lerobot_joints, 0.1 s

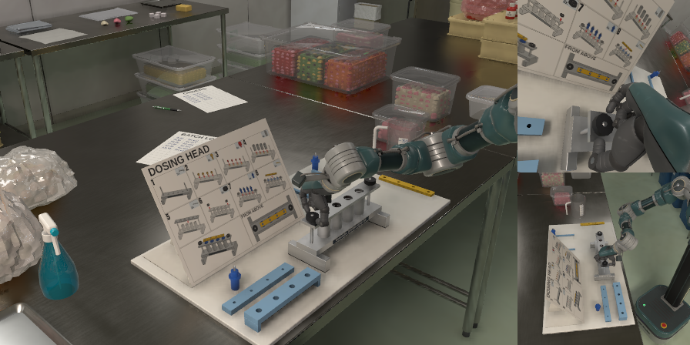R joints 33 40 -46 113 14 -110 94, 503 -216 129, 1 0 -100, 59 -81 0, 26, tips 16 18 107, 17 75 108, 6 43 71, -10 40 62, -21 39 57. Torso joints 777. Base. Camera 343 966 861, 22 -87 -45, -97 -24 -1
{"j1.pos": 33.3, "j2.pos": 40.2, "j3.pos": -46.3, "j4.pos": 113.2, "j5.pos": 13.8, "j6.pos": -110.3, "j7.pos": 93.9, "grip.pos": 27, "thumb_x.pos": 16.0, "thumb_y.pos": 17.8, "thumb_z.pos": 106.7, "index_x.pos": 16.5, "index_y.pos": 74.8, "index_z.pos": 107.7, "middle_x.pos": 6.3, "middle_y.pos": 43.1, "middle_z.pos": 70.6, "ring_x.pos": -9.9, "ring_y.pos": 40.1, "ring_z.pos": 62.3, "little_x.pos": -21.2, "little_y.pos": 39.4, "little_z.pos": 56.8, "t1.pos": 776.6, "forward.pos": 0.0, "left.pos": 0.0, "turn_left.pos": 0.0}

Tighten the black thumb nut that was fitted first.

{"j1.pos": 32.9, "j2.pos": 43.0, "j3.pos": -47.0, "j4.pos": 114.9, "j5.pos": 15.3, "j6.pos": -104.7, "j7.pos": 88.3, "grip.pos": 27, "thumb_x.pos": 16.1, "thumb_y.pos": 18.4, "thumb_z.pos": 106.2, "index_x.pos": 16.5, "index_y.pos": 74.9, "index_z.pos": 107.7, "middle_x.pos": 6.3, "middle_y.pos": 43.2, "middle_z.pos": 73.5, "ring_x.pos": -9.9, "ring_y.pos": 40.1, "ring_z.pos": 64.2, "little_x.pos": -21.2, "little_y.pos": 39.4, "little_z.pos": 58.8, "t1.pos": 776.6, "forward.pos": -0.1, "left.pos": 0.0, "turn_left.pos": 0.0}
